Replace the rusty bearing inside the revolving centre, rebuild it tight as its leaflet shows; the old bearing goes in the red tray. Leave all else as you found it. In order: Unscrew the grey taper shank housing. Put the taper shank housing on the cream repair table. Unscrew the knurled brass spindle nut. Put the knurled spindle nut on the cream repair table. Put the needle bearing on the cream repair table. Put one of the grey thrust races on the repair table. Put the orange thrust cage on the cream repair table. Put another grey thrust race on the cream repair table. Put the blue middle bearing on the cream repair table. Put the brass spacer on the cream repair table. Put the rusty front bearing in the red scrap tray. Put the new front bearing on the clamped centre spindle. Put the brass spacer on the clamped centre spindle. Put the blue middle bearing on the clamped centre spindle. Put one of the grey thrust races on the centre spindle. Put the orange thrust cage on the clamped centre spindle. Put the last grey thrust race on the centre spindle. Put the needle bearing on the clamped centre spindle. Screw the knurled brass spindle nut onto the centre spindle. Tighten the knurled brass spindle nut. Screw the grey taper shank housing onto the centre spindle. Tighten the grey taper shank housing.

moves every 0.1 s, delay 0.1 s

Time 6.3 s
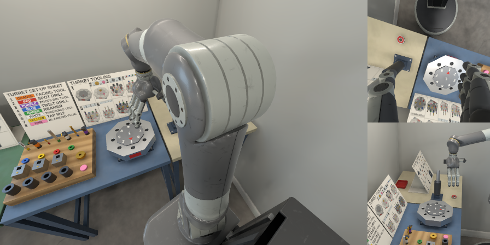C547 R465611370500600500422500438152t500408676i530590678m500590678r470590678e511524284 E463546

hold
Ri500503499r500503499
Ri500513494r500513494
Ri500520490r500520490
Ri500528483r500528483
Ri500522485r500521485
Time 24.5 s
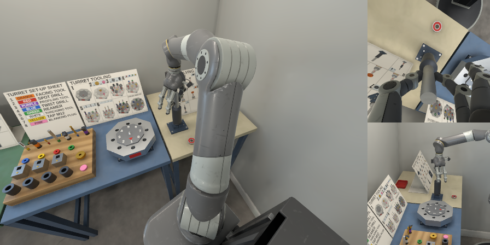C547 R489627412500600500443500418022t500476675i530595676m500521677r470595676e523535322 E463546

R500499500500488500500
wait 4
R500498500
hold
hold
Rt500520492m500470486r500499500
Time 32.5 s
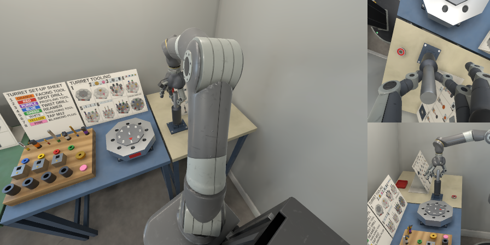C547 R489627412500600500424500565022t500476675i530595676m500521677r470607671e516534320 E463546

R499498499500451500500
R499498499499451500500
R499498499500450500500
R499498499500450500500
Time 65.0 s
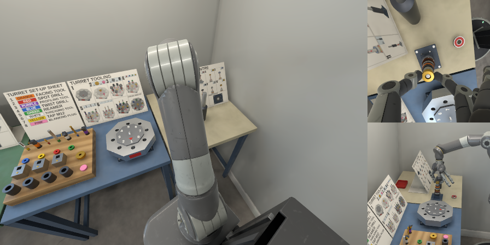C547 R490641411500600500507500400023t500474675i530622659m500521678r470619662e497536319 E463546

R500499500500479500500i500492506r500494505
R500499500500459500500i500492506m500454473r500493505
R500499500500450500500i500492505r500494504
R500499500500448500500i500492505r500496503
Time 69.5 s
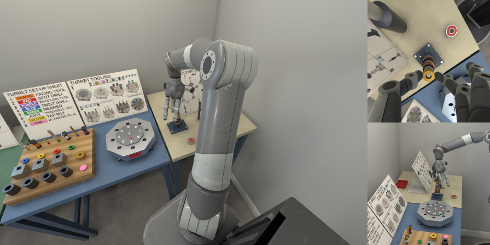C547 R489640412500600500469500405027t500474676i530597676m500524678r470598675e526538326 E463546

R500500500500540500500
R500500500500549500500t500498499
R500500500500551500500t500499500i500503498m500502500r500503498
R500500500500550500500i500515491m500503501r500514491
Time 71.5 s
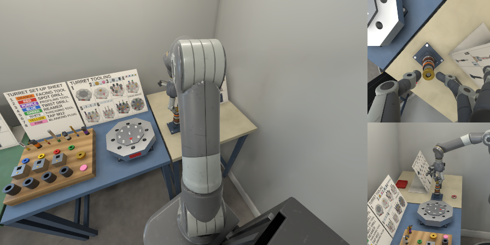C547 R490640412500600500540500592035t500470676i530624657m500528678r470625657e509535322 E463546

hold
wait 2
R500501500
hold
hold
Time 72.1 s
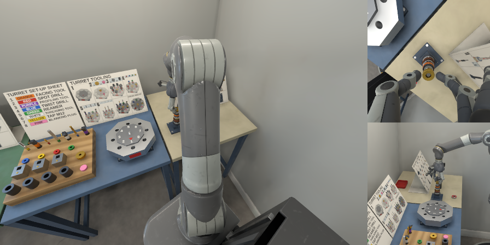C547 R490640412500600500540500592035t500470676i530625657m500528678r470625657e509535322 E463546

hold
R499499500t500505500m500495500
R499498500
Rt500505500m500495500
Rt500505500m500495500
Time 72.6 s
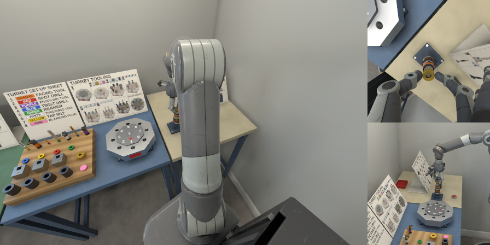C547 R489640412500600500540500592028t500473676i530625657m500524678r470625657e509535322 E463546

Rt500503499i500499501m500495498
Rt500508497i500494505m500487495r500496503
Rt500513495i500493506m500480492r500493506
Rt500514495i500492506m500478492r500493506
Rt500514495i500492506m500478492r500492506
R500499499500496500500t500514495i500492506r500492506
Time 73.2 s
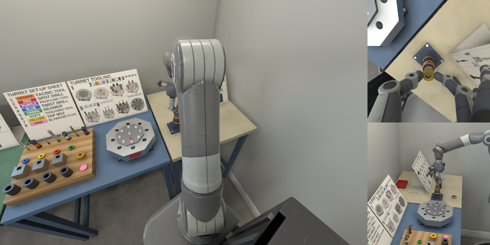C547 R489640412500600500539500592024t500475676i530618662m500522678r470619662e509535322 E463546

R500499499500479500500i500492505r500492506e507500500
R499499500500460500500i500492505r500492505
R500499500500452500500i500492505r500492505
R499499500500450500500i500492505r500493504
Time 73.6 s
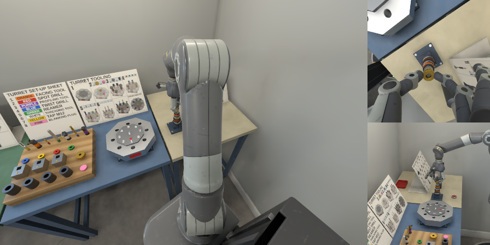C547 R489640412500600500509500600023t500475676i530608669m500522678r470610669e511535322 E463546

R499498500500450500500i500492505r500493504
R500498500500450500500i500492504r500494503
R499498499500450500500
R499498499500451500500r500496502
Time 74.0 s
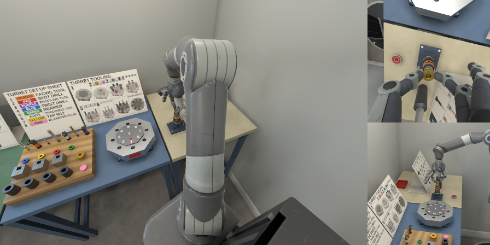C547 R489640412500600501437500578023t500475676i530599675m500522678r470601674e515535322 E463546

R499498500499451500500i500497501r500496502
R499498500499450499500e511502503
R499498499500450500500
R500498499500451500500
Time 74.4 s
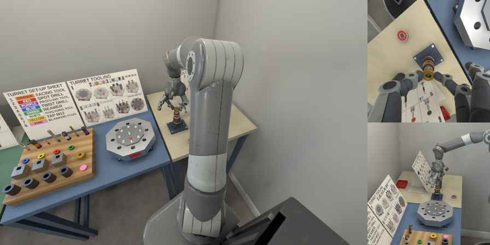C547 R489639412500600500401500513023t500475676i530595676m500521678r470596676e519536324 E463546

R500498499500451500500
R500500500500450500500
R500500500500451500500
R500500499500468500500
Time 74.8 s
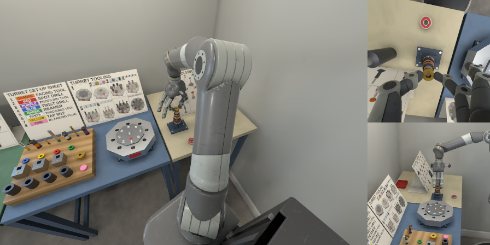C547 R489639411500600500419500441023t500475676i530594676m500521678r470596676e522537324 E463546

R500500499500488500500
hold
hold
R500495500
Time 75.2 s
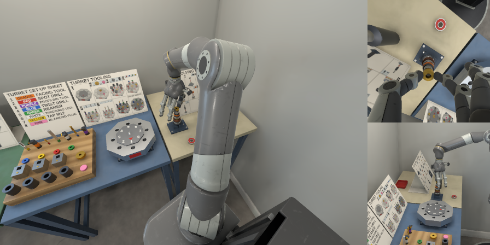C547 R489639411500600500440500420023t500475676i530594676m500521678r470596676e524537324 E463546

R500491499
R501489494500501500500
R503489489500503500500
R506494483500508500500
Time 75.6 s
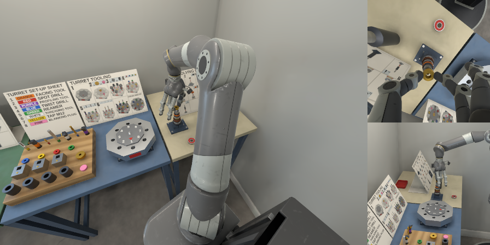C547 R489636410500600500439500421023t500475676i530594676m500521678r470596676e524536323 E463546

R507501478500514500500
R509508473499517500500
R509513470499518500500
R509524472500518500500
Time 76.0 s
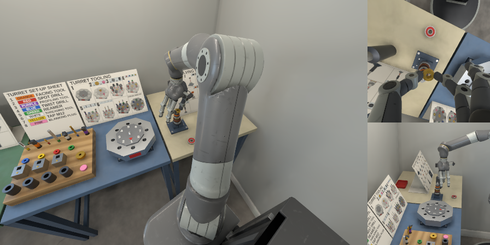C547 R493637399500600500423500436023t500475676i530594676m500521678r470596676e522530311 E463546

R508535477500516500500
R506544483499511500500
R504548488
R502550492e508510523
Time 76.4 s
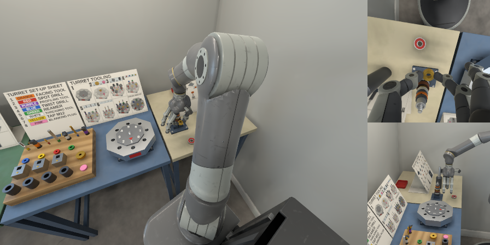C547 R496651391500600500412500452023t500475676i530594676m500521678r470596676e522530311 E463546

R501549495e508513526
R501540498e505512523
R500528499e502509517
R500517499e501506511
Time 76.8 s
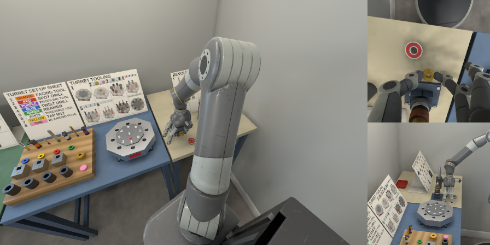C547 R497673388500600499412500453023t500475676i530594676m500521678r470596676e525536323 E463546

R500511499
R500505500
hold
R500500500
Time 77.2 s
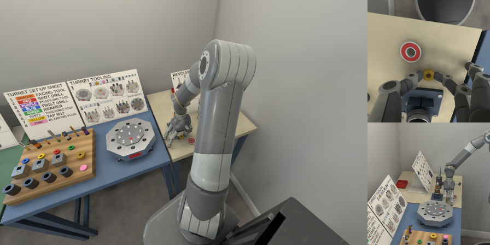C547 R497677388500600499412500452023t500475676i530594676m500522678r470596676e525537325 E463546

hold
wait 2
R500499500t500507498m500489497
Rt500501500m500499500
R500498500t500498500m500501500
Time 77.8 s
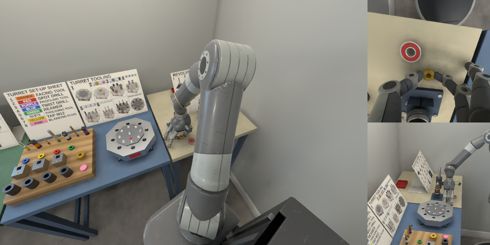C547 R497677388500600500412500452024t500475676i530594676m500522678r470596676e525537325 E463546

R500497500t500497500m500502499
R500491500t500496500m500503499
R499483502500501500500
R497471508500502500500i500513494m500503500r500512494
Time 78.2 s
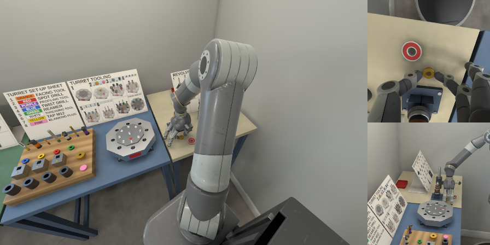C547 R497674388500600500412500452031t500471676i530594676m500525678r470596676e525537324 E463546

R495462516500503500500i500517491r500517490
R493459524499505501500i500517490r500520487
R492459527499506501500i500516489m500501500r500517488
R491459529499506501500i500514490r500512490
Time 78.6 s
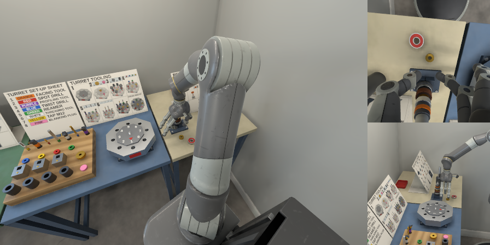C547 R494658396499600499409499458034t500470676i530611667m500527678r470614666e524534319 E463546

R491460529499506501500i500510492r500507494
R492465527500507501500i500505495r500504496
R493473523500506501500
R495488516i500502498
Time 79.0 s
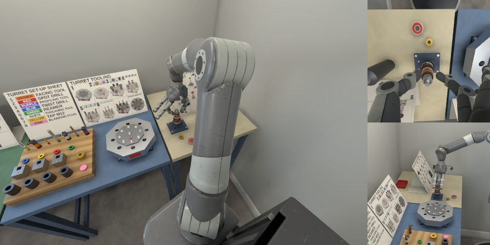C547 R490640409497600499405497468035t500470676i530623658m500528678r470624657e522536322 E463546

R497503510500501500500
R499512504
R500513501
R500509499
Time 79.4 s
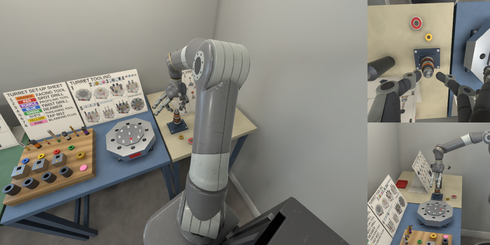C547 R489643412497600499405497468035t500470676i530625657m500528678r470624657e522538326 E463546

hold
R500500500
hold
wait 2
R501501500t500505500m500495500
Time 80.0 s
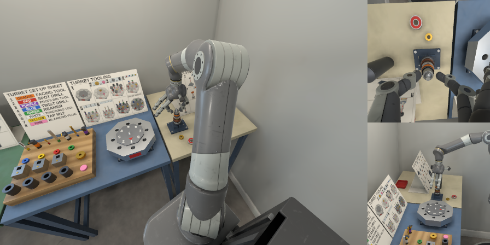C547 R489644412497600499405497468035t500470676i530625657m500528678r470624657e522538326 E463546

R501502500
Rt500505500
Rt500505500m500495500
Rt500505500m500495500
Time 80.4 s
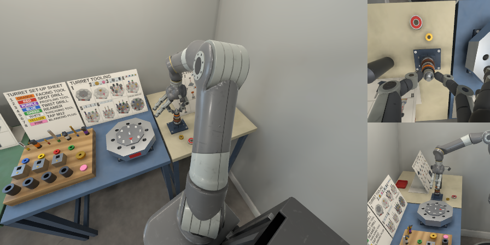C547 R489645412497600499405497468026t500474676i530625657m500523678r470624657e522538326 E463546

Rt500500499m500499500
Rt500503498i500499501m500496498r500499501
R500499500t500507497i500495504m500490496r500496504
R500493500t500509497i500493506m500487495r500493506
